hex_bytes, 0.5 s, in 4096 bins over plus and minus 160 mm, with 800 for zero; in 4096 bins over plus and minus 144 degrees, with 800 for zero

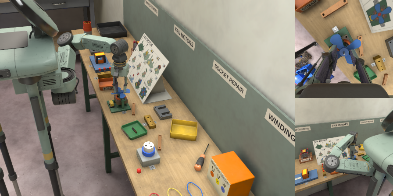R -116 920 1378, 0 100 0, 98 0 -21, 36. Base. Camera 1037, 2 58 82, 100 -3 0

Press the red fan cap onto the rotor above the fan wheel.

6F89276C47EF805814C03800800800
